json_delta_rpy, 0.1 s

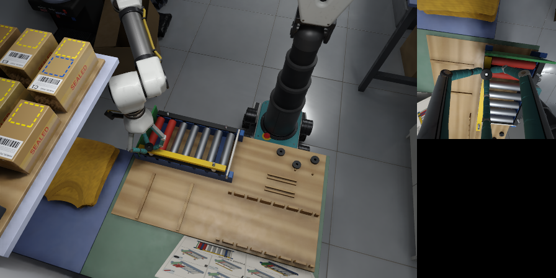R 528 -441 894, 0 1 -100, -92 39 0, 23, tips 0 -18 199, 16 8 198, -16 9 198. Base. Camera 921 -117 1765, -47 -14 -87, -26 96 -2

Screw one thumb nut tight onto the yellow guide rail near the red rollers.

{"arm": {"rotation": {"roll": 0.0, "pitch": 0.0, "yaw": -12.0}, "grip": 0.05}}
